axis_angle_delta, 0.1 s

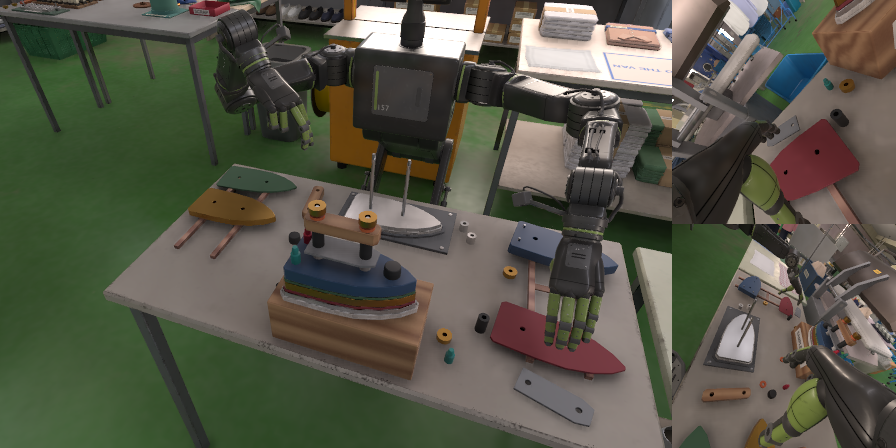R 486 -162 223, -3 2 -100, 41 91 1, 96, tips 15 -11 123, 24 105 124, 6 105 125, -10 40 66, -22 39 59. L 664 417 67, 4 13 -99, -99 10 -2, 96, tips 15 23 117, 21 -117 118, 4 -117 119, -13 -118 115, -28 -115 94. Base. Camera 1245 217 667, -72 -26 -64, -34 94 0

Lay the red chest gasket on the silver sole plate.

right position: 0.0 0.0 0.0; thumb: 0.0 0.0 -0.1; index: 0.0 0.0 0.0; middle: 0.0 0.0 0.0; ring: -0.1 0.0 0.0; little: 0.1 -0.1 0.0
left position: 1.3 0.6 -0.7; rotation: 0.15 -0.01 -0.99 3.0; thumb: 0.0 0.0 0.0; index: 0.0 0.0 0.0; middle: 0.0 0.0 0.0; ring: 0.0 0.0 0.0; little: 0.0 0.0 0.0
base: 0.0 0.0 0.0
